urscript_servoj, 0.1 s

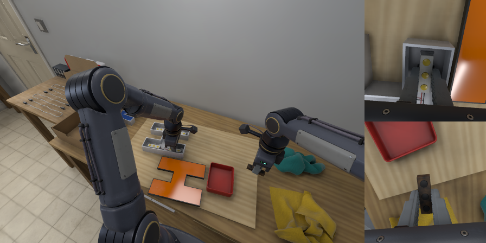R joints -14 37 25 91 -32 71 -38, 443 -14 147, 0 0 -100, 100 0 0, 17. L joints 18 25 4 107 -29 47 -66, 425 329 35, 0 -1 -100, -95 -32 0, 17. Torso joints 508. Base. Camera 43 45 666, 61 38 -69, 53 -85 0
servoj([-0.2524, 0.6447, 0.4352, 1.5797, -0.5657, 1.2465, -0.6710]) # right
rq_move(216) # right
servoj([0.3221, 0.4342, 0.0686, 1.8602, -0.5048, 0.8188, -1.1582]) # left
rq_move(216) # left
set_torso([0.508])
set_base([0.000, 0.000, 0.0000])

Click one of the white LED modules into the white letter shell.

rq_move(255) # right
servoj([0.3167, 0.4392, 0.0635, 1.8642, -0.5157, 0.8094, -1.1474]) # left
rq_move(254) # left
set_base([0.000, 0.000, -0.0003])
